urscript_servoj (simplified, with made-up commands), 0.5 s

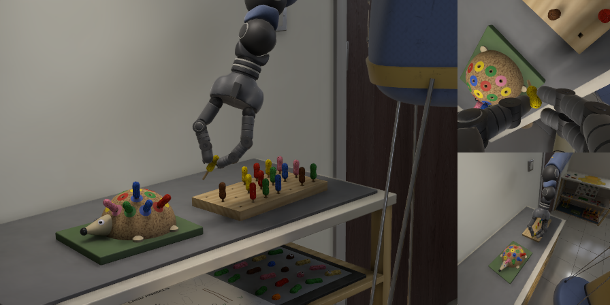R joints 82 76 -117 131 -34 -18 -59, 527 -306 960, 27 38 -88, -95 -7 -32, 8, tips 0 -14 177, 15 13 178, -15 20 178. Torso joints 898. Base. Camera 55 1146 1357, 28 -93 -25, -96 -28 -3
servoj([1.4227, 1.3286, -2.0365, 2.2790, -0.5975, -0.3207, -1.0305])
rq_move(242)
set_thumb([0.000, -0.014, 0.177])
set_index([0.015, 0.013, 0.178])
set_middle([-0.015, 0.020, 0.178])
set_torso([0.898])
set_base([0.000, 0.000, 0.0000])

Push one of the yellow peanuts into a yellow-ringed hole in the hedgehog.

servoj([1.2221, 1.2365, -2.0682, 2.2742, -0.1016, -0.5326, -1.3550])
rq_move(255)
set_thumb([0.000, -0.002, 0.172])
set_index([0.015, -0.001, 0.172])
set_middle([-0.015, 0.021, 0.178])
set_torso([0.901])
set_base([0.000, 0.000, 0.0004])
